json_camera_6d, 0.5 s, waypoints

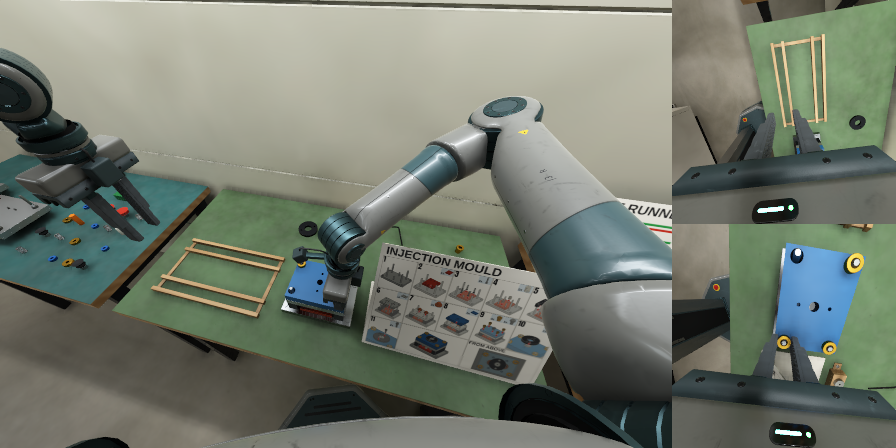R 11 197 582, -1 67 74, 24 -72 65, 24. L -397 7 460, 0 67 74, 24 -72 65, 33. Base. Camera 1543, 0 -67 -74
{"right": {"position": [0.011, 0.197, 0.582], "rotation": [-0.970, -0.184, 0.158, 0.242, -0.720, 0.650], "gripper": 0.024}, "left": {"position": [-0.397, 0.007, 0.460], "rotation": [-0.971, -0.175, 0.162, 0.238, -0.721, 0.650], "gripper": 0.033}, "base": [0.000, 0.000, 0.000]}

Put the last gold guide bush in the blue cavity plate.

{"right": {"position": [0.013, 0.186, 0.570], "rotation": [-0.969, -0.186, 0.163, 0.247, -0.721, 0.647], "gripper": 0.039}, "left": {"position": [-0.397, 0.006, 0.459], "rotation": [-0.972, -0.174, 0.161, 0.237, -0.724, 0.648], "gripper": 0.033}, "base": [0.000, -0.001, 0.000]}
